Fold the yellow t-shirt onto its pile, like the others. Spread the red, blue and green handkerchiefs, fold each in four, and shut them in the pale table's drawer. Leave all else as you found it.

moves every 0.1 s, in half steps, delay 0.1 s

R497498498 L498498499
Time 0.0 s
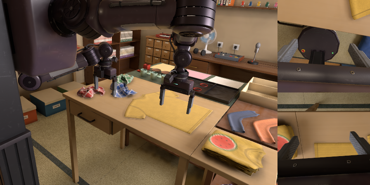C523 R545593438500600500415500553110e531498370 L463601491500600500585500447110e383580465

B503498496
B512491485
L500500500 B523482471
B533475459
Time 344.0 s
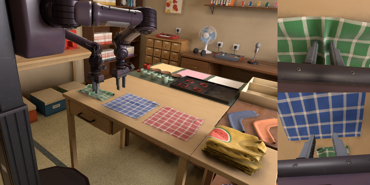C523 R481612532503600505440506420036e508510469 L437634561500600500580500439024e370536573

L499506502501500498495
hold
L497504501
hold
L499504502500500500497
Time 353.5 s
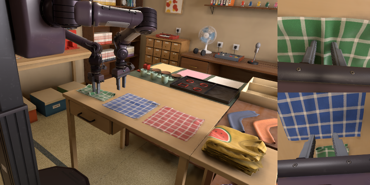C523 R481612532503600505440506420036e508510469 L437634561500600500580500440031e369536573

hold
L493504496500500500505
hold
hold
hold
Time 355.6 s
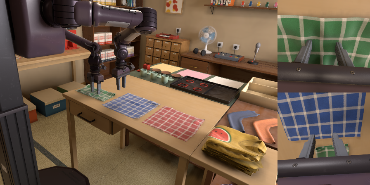C523 R481612532503600505440506420036e508510469 L436634560501600501580500440050e369536573

hold
L497488498499500502500
L495478497499502502500
L499472494499502502500
L502470494501500503488
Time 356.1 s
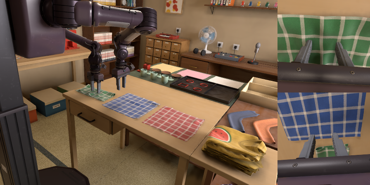C523 R481612532503600505440506420036e508510469 L436631560500600500579500439050e369535574

L508470491501500503500
L510474488502500504484
L511478486e528486494
L511482486502500501500e529482495
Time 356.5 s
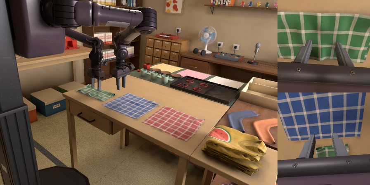C523 R481612532503600505440506420036e508509469 L438625557498600501579503439047e373532573

L505490492
L501496496
hold
hold
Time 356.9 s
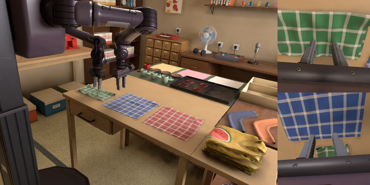C523 R481612532503600505440506420036e508510469 L440623556497600502579503439034e375530573

hold
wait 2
L496500502 B500499500
L493500503 B500498500
L492498502 B500497500
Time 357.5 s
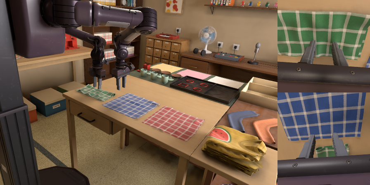C523 R481612532503600505440506420036e508510469 L440624556497600502579503439034e374531573

L491498503 B500496499
L490498505 B500495499
L490498505 B500494500
L486498507 B500493500
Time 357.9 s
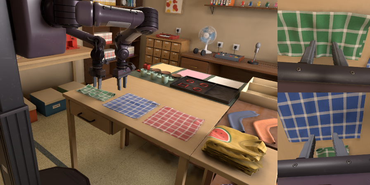C523 R483612530503600505440506420036e510510468 L440623556497600502579503439034e374530573

L483500508 B500492499
L483500508 B500491499
L482498510 B500490499
L481498511 B500490499
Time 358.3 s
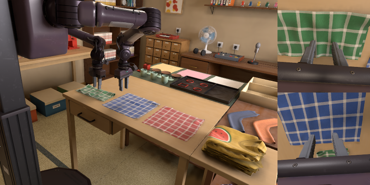C523 R486612528503600505440506420036e513510465 L439624556497600502579503439034e374530572

L480498513 B500489499
L476500515500498500500 B501488499
L474500514 B501487499
L474498514 B500487499
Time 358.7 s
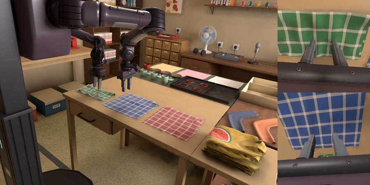C523 R490612525503600505440506421036e518510462 L439624556497600502579503439034e374530571

L474498514 B500486499
L474498514 B500486498
L472498518 B500485498
L472498518 B500485499
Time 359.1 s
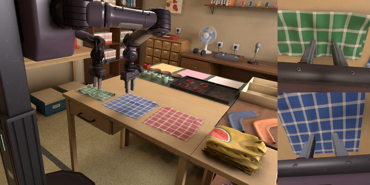C523 R496612521503600505439506421036e523510457 L440623556497600502579503439034e374529569

L472500518 B500484499
L469500518 B500484498
L469498518502498501500e480490506 B501484498
L469498518e480488506 B501483499
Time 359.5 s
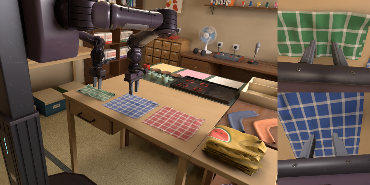C523 R502612516503600505439506421036e529510453 L439624556497600502579503439034e374528566

L469500518 B500483499
L469500518 B500483498
L469498518 B500483498
L469498518 B500483499
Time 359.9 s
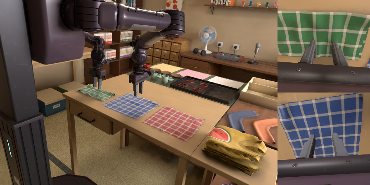C523 R509612512504600505438506421036e535510448 L440624556497600502579504439034e374526563

L469498518 B500484499
L469498518500498500500 B500484498
L469500518 B500484498
L470500516 B501484499
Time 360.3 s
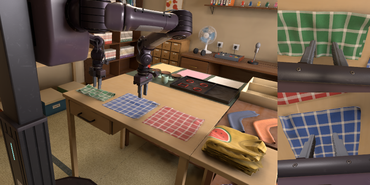C523 R515612507504600505438506422036e541510443 L439623556497600502579504439034e374525559

L472498518 B501484499
L472498518 B500484498
L473498516 B500485498
L474498514500498500500 B500486499
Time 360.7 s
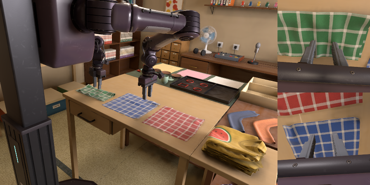C523 R521612502504600504438506422036e547510438 L440624556497600502579504439034e374524555

L474498514 B500486499
L473500516 B500487499
L477500514 B500488499
L480498513 B500488499
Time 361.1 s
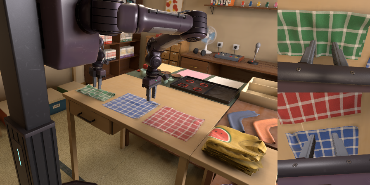C523 R526612498504600505437506422036e551510435 L439624556497600502579504439034e375523551

L481498511e494490501 B500488499
L481498511 B500490499
L483498508 B500491499
L485498509 B501491499
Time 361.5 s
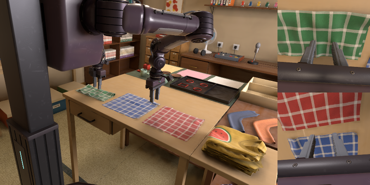C523 R530612495504600505437506422036e555510431 L440623556497600502579504439034e376521548

L485500509 B501492499
L488500507 B500493499
L490498505 B500494500
L489498502500498500500 B500495500
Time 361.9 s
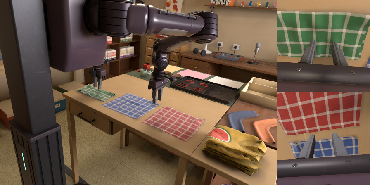C523 R533612493504600504437506423036e558510429 L440624556497600502579504439034e377521546

L491498503 B500496500
L493498503
B500499500
hold
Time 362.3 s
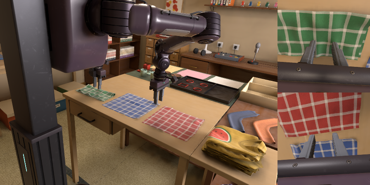C523 R534612492504600505437506423036e559510429 L440623556497600502580504440034e377520545

L498500499
hold
hold
L514498485
L529500474502498501500
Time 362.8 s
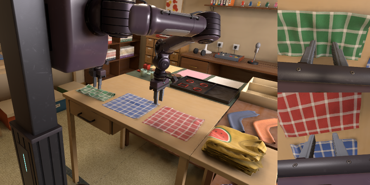C523 R534612492504600504437506423036e559510429 L440624556497600502580504440034e377521545

L538500467
L542502465503498502500
L543504463503496502500
L539508466502496501500
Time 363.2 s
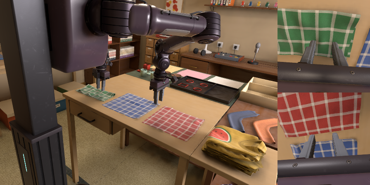C523 R534612492504600504437506423036e559510429 L449624549495600503581506441034e386524546

L537512469502496501500
L532518473
L526524479502498501500
L518528483502498501500e535514497
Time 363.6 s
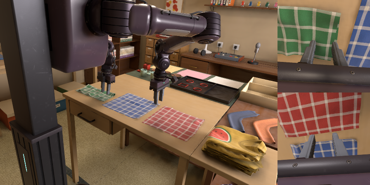C523 R534612492504600504437506423036e559510429 L457628543494600504582507443034e395528546

L509518489
L502504497
hold
hold
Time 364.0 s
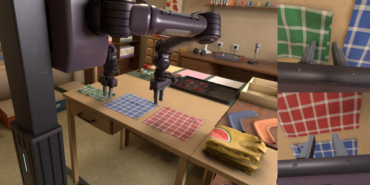C523 R534612492504600504437506423036e559510429 L459631541494600505582508444034e397529546

L498502499
L498506499
L498510499
L498508499
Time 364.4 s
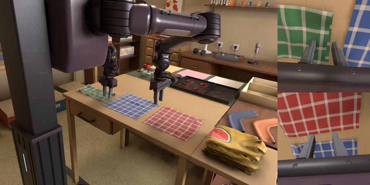C523 R534612492504600504437506423036e559510429 L459632542494600505582508444034e397530545

L498504499500498500500
hold
L498498499500500500500
hold
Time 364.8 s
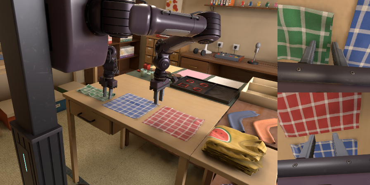C523 R534612492504600504437506423036e559510429 L458633542494600505583508444034e397530545

hold
L498502499
L498504499
L499504497
L499504497
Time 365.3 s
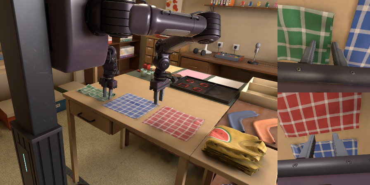C523 R534612492504600504437506423036e559510429 L458634542494600505583508444034e397530545

hold
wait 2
L498504499500500500496
hold
L498504499502500501491
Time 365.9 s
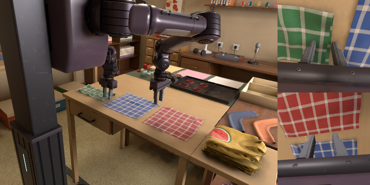C523 R534612492504600505437506423036e559510429 L458634542494600504583507444034e397530545

hold
L493502503502500504497
L491504503
L491504503502500504496
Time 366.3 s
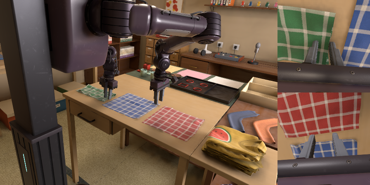C523 R534612492504600505437506423036e559510429 L459634541493600505582508444024e398530545

L490506505
L490506505503500502495
hold
L490506505502498504494
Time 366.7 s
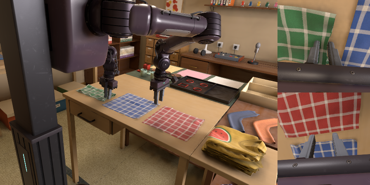C523 R534612492504600505437506423036e559510429 L458634542493600506582509444018e398530545

L488506507504498505500
L490506505504500505493
L488508507502500504493
L491506503502500504494
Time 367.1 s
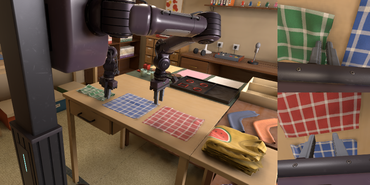C523 R534612492504600505437506423036e559510429 L458634543491599507582512445011e399530545

L490506505502500504494
L492506502502500501494
L492506502502500501500
hold
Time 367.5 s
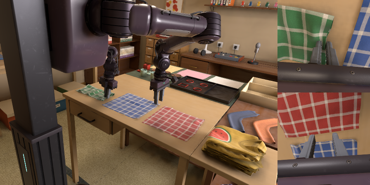C523 R534612492504600505437506423036e559510429 L457634543490599508582513445009e400530545

hold
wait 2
R497496501 L493502500500500500515
R499494502 L494496498500500500508
R498492503 L495496497499500502500
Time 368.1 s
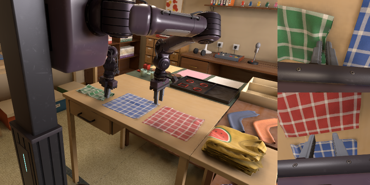C523 R534612492504600505437506423036e559509429 L457633543489599509582514445007e399530545

R496490502 L496494495
R497490501499498502500 L497478498498500496500
R497490501 L494458501495500492500
R497490501 L490454505492500490500
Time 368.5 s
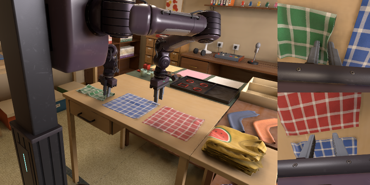C523 R534610493503600504438505422036e559509429 L456628543492599506582511444017e396528546

R496490502498500499500 L487462508490502489508
R496490502497500501500 L481468514490502486500
R498490503 L472470520488502482521
R498488503 L462472525486502481500
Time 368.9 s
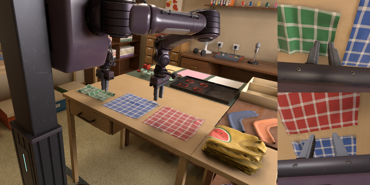C523 R534608494502600503438504422036e558508430 L452621547502600498582497443017e382523546

R496486502500498500500 L454474530484504480534
R496488502499498502500 L451476535485504479500
R498490503 L447480537485502479540
R499490502 L444486538484502477530
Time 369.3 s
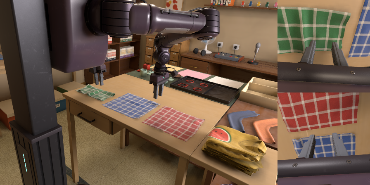C523 R533605495502600502438503421036e558507431 L441616554518597487579478442048e365518541

R499488502 L444490538484502477529
R499488502499498502500 L447494537486502477500
R499490502 L450498537486500477513
R499490502 L451500535488498478500
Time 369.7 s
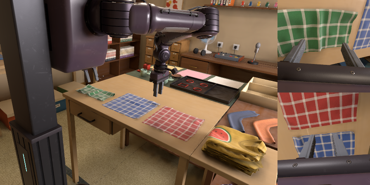C523 R533603496501600502439502421036e558506431 L430615563535591475572458445090e356516536

R499490502 L452502533488496478500
R500490500497500501500 L453506532489496481500e505502503
R500490500 L453508532489498481500
R499490502500498500500 L459510530490498482500
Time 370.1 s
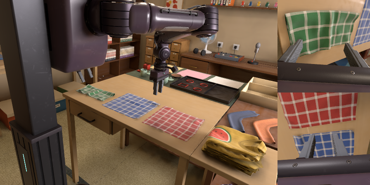C523 R532601497501600500439501421036e557505433 L419616571549581468565442451090e355516535

R500492500 L462512525491498485500
R501494498499500502500 L464510522493498486500
R499494497499500502500 L468510520493498488500
R498496499 L483506511495500492500
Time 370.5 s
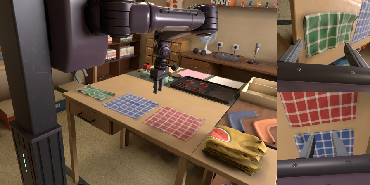C523 R532600497500600500440500420036e557504433 L410619577558573464559432456090e362521538

L496500502499500497500
hold
hold
hold
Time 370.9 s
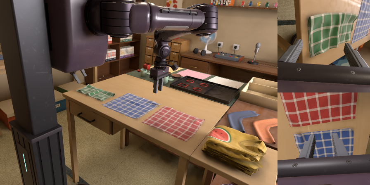C523 R532599497500600500440500420036e557504433 L410619578559572464558431457090e363521539

hold
R502500497 L503498495
R503500495 L506498494
hold
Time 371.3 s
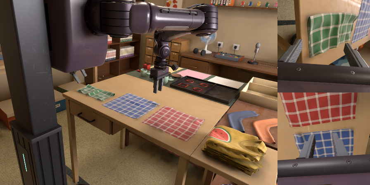C523 R533600497500600500440500420036e557504433 L410619578559572464558431457090e363521539

hold
hold
hold
R499506497e498504506 L501504496e505508503
R499522497e498520506 L501520496e505522503
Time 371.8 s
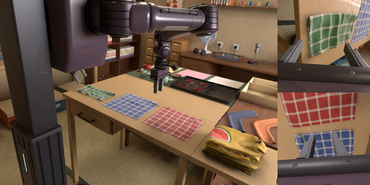C523 R533600497500600500440500420036e557504433 L411620577559572464558431457090e362522539

R499536497e498538506 L499536497e508538503
R501546498e498546506 L499546497e511548505
R501548498e498546506 L501548496e512550503
R501542498e498542503 L502540497e509544504
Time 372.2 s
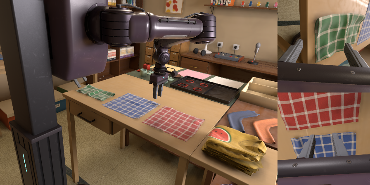C523 R533610497500600500440500420036e557514433 L411630577559572463558431457090e363531539

R499536497e498538503 L499534497e505540503
R501530496e499536502 L499530497e502538501
R501518496e499528502 L499518497e499528502
Le503512502
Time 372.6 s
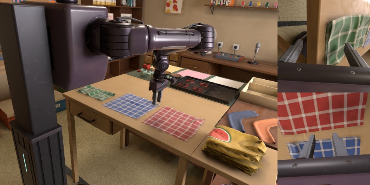C523 R533617497500600500440500420036e557521433 L410637578559572464558431457090e362538539

hold
hold
R499502497
hold
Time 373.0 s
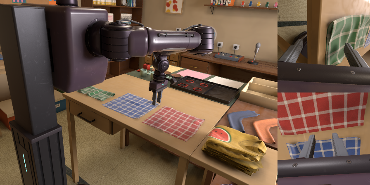C523 R533617497500600500440500420036e557521433 L410636577559572464558431457090e362538539

L502502497
L502506497
L503510495
L503512495
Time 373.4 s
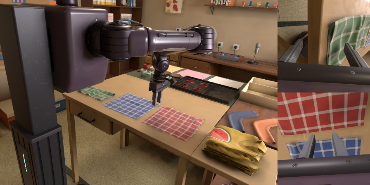C523 R533617497500600500440500420036e557521433 L411638577559572464558431457090e363539539

L502512497
L502510497
L502508497
L502502497501500498500
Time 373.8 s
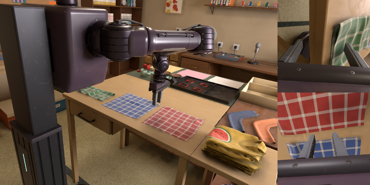C523 R533617497500600500440500420036e557521433 L411641577559572464558431457090e365541539

hold
hold
hold
hold
L501500498
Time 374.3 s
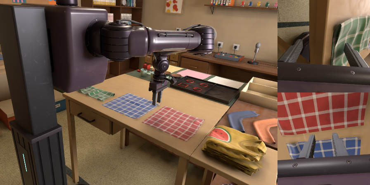C523 R533617497500600500440500420036e557521433 L411641577560572464557430456090e364541539

hold
L501500496
hold
L499500497
